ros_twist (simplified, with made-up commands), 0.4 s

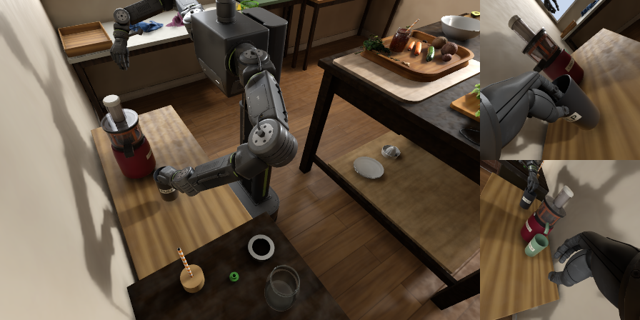R 370 -400 311, 9 12 -99, 57 81 15, 24, tips 12 21 105, 20 58 105, 5 58 105, -8 33 56, -18 33 50. L 411 206 142, 10 -29 -95, -27 91 -31, 0, tips 12 -31 104, 20 -42 105, 3 -43 105, -9 -36 47, -18 -35 43. Base. Camera 501 835 887, -35 -58 -73, -86 51 0

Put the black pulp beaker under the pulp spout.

right_twist: {linear: {x: 0.000, y: 0.000, z: 0.000}, angular: {x: 0.00, y: 0.00, z: 0.00}}
right_gripper: {position: 0.024}
right_thumb: {thumb_x: 0.000, thumb_y: 0.000, thumb_z: 0.000}
right_index: {index_x: 0.000, index_y: 0.000, index_z: 0.000}
right_middle: {middle_x: 0.000, middle_y: 0.000, middle_z: 0.000}
right_ring: {ring_x: 0.000, ring_y: 0.000, ring_z: 0.000}
right_little: {little_x: 0.000, little_y: 0.000, little_z: 0.000}
left_twist: {linear: {x: 0.096, y: -0.150, z: -0.025}, angular: {x: -0.01, y: -0.02, z: -0.18}}
left_gripper: {position: 0.000}
left_thumb: {thumb_x: 0.000, thumb_y: 0.000, thumb_z: 0.000}
left_index: {index_x: 0.000, index_y: 0.000, index_z: 0.000}
left_middle: {middle_x: 0.000, middle_y: 0.000, middle_z: 0.000}
left_ring: {ring_x: 0.000, ring_y: 0.000, ring_z: 0.000}
left_little: {little_x: 0.000, little_y: 0.000, little_z: 0.000}
cmd_vel: {linear: {x: 0.000, y: 0.000}, angular: {z: 0.000}}
